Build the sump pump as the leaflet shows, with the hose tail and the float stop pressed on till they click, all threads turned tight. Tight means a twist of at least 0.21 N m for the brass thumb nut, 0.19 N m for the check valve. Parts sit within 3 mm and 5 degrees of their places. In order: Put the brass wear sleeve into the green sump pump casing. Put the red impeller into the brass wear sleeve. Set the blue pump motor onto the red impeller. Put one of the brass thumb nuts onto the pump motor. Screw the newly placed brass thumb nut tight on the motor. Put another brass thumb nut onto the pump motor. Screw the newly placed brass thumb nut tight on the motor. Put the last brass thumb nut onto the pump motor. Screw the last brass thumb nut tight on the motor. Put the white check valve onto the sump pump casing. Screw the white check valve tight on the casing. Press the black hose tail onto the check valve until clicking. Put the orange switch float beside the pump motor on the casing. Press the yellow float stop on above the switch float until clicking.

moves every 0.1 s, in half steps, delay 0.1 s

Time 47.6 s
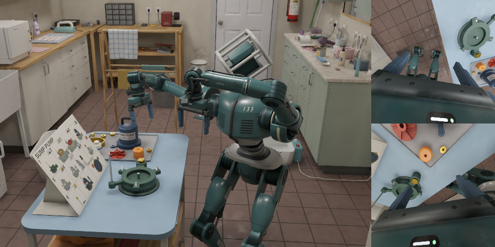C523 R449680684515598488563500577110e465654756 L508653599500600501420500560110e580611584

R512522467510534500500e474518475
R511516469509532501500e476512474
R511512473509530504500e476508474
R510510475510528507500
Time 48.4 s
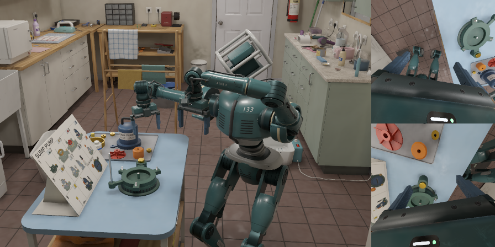C523 R454687672507600497591495540110e455659744 L508653599500600501420500560110e580611585

R502502489504514508500e493490488
R501498491504514508500e495492487
R502498494502510504500e497494493
hold
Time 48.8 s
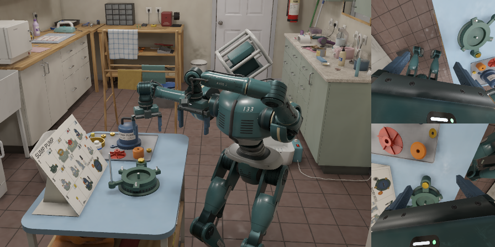C523 R454687669501600500596499529110e453657741 L508654599500600501420500560110e580611584

hold
R500500500502500501500
hold
hold
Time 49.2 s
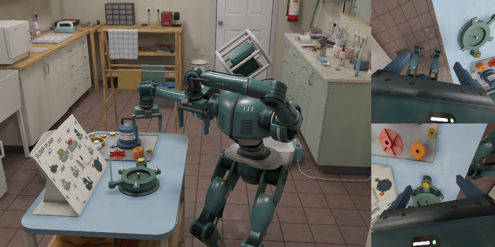C523 R455687669500600500596500527110e453657740 L508653599500600501420500560110e580611584

R489494502 L504500498
R472488505 L511500495
R453494509 L521500490
R436504517497500501500 L529500486
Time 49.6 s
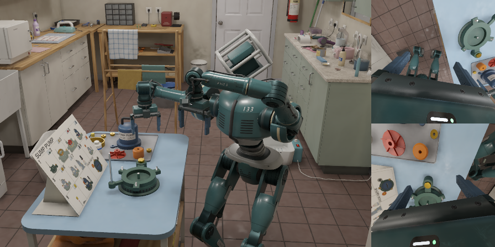C523 R452686670500600500596500527110e453657740 L509654599500600501420500560110e582611584

R420514525 L538500480
R411520531496500502500 L546500478
R410526536 L552498473e553498478
R413528540 L560498468e561500478
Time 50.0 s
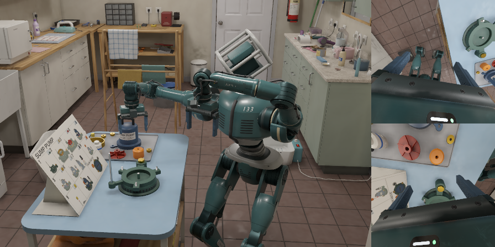C523 R435688674500600498596501527110e455658744 L518654595500600500420500560110e590611579

R414530545502500501500 L567500466e566504477
R416534549503500499500 L572500465
R419534551 L576500462
R420534554502500501500 L579500459
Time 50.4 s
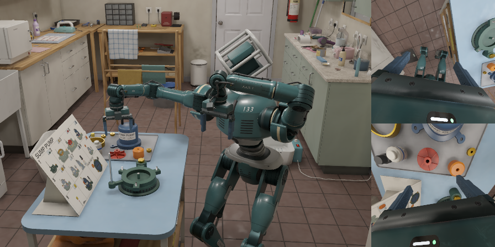C523 R418694683500600499596500527110e456659745 L530654589500600500420500560110e605612574

R423536556 L582500457
R427538561 L585500456e582522490
R429538565 L587500458e583524496
R431536567 L587498458e579528498
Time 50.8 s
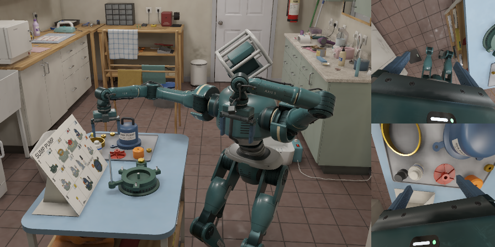C523 R398703697501600500596499527110e455660744 L550654579500600500420500560110e623617571

R437538568 L585500456e575534500
R442538567 L585500456501500498500e571536502
R451536561 L584500458e566538506
R462534549 L581500459e560538507
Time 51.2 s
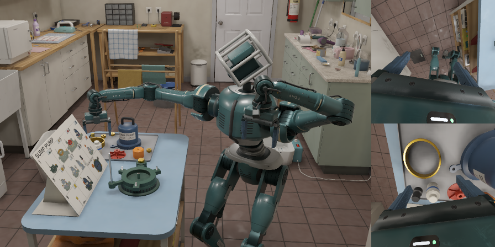C523 R384711712501600499596499527110e453660741 L570654570500600501420499560110e640624571

R475530534 L577500461e554536510
R485522519 L574498463e551526518
R493514510 L570500465e550512527
L563500468e545500530
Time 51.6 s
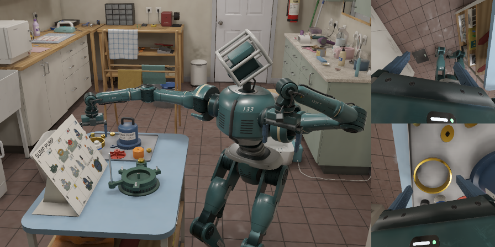C523 R378718720500600500596500527110e451661737 L587654562500600501420499560110e653632574

L555500472e537496530
L550500476e531500526
L543498479e524500521
L533498484e516494518
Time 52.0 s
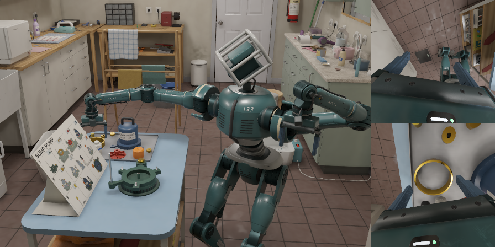C523 R378718720500600500596500527110e451661737 L600654556500600501420499560110e662632581

L522500489e511496512
L513500492e507498507
L507500497
hold
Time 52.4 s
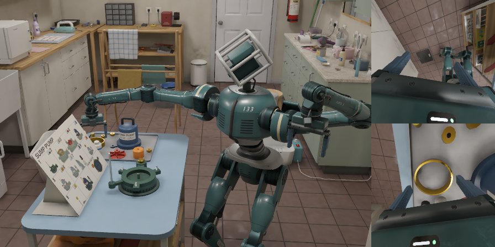C523 R378718720500600500596500527110e451661737 L605654553500600501420499560110e665632584

L500500500
hold
hold
R502508501
R501516503500502500500
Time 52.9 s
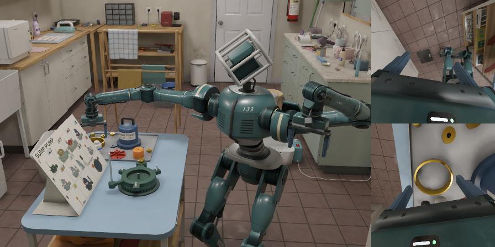C523 R378718720500600500596500527110e451661737 L606654553500600501420500560110e665632584

R501520503
R501520503
R502516501
R500512500
